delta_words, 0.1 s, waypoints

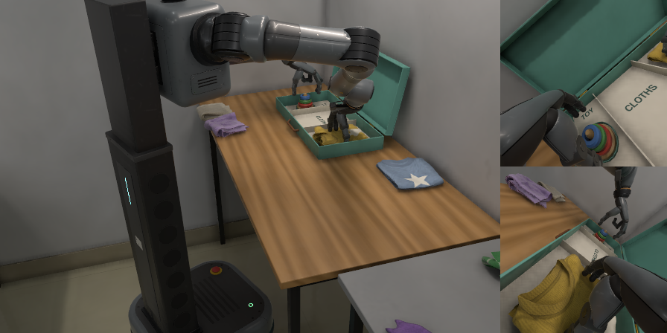R 271 693 1455, 1 100 1, -24 -1 97, 95, tips 17 -10 121, 29 101 123, 6 101 123, -17 98 120. L 190 644 1767, 0 100 0, -99 0 -17, 79, tips 17 1 123, 28 -95 125, 6 -95 125, -13 -40 67. Base. Camera 725, -3 48 88, 100 5 0

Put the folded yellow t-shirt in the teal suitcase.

R down 1 ccw 1 close 8t500510502i499494502m500496501r501495500 L up 8 near 1 cw 1 open 1t500500500i500500500m500500499r500500499 B500500500
